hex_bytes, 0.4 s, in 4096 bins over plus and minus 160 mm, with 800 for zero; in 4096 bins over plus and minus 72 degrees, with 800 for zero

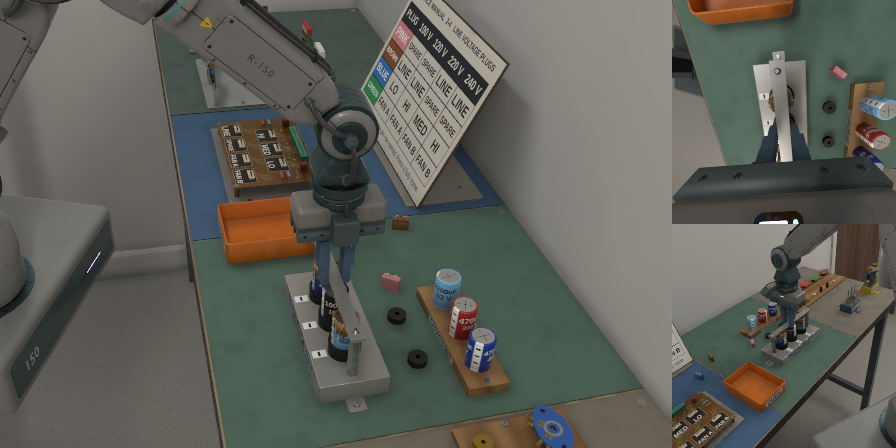R 26 637 763, 0 100 0, 97 0 25, 17. Base. Camera 1592, 3 59 81, 100 -4 0

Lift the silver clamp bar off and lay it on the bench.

8037076A2800800800E82800800800
